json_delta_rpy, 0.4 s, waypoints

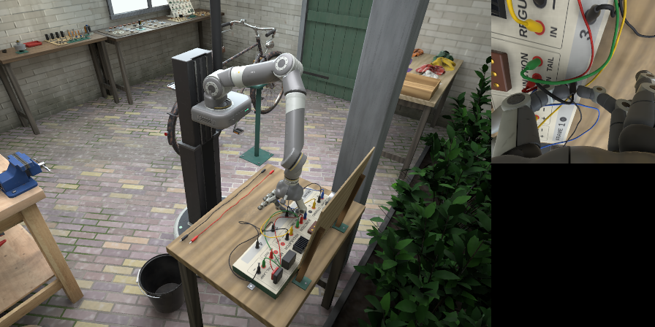R 593 -243 54, -1 -1 -100, -100 -10 1, 11, tips 0 -19 156, 30 114 166, 0 16 159, -30 117 164. Base. Camera 973 -1177 1039, -43 68 -59, 84 54 1

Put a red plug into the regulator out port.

{"arm": {"position": {"x": -4.6, "y": 17.0, "z": 58.8}, "rotation": {"roll": -1.3, "pitch": 0.7, "yaw": 0.0}, "grip": 0.14, "thumb": {"thumb_x": 0.0, "thumb_y": -4.3, "thumb_z": 1.8}, "index": {"index_x": 0.0, "index_y": 11.0, "index_z": -8.9}, "middle": {"middle_x": 0.0, "middle_y": 4.7, "middle_z": 1.4}, "ring": {"ring_x": 0.0, "ring_y": 7.6, "ring_z": -6.6}}, "base": {"forward": 0.2, "left": 0.0, "turn_left": 0.0}}
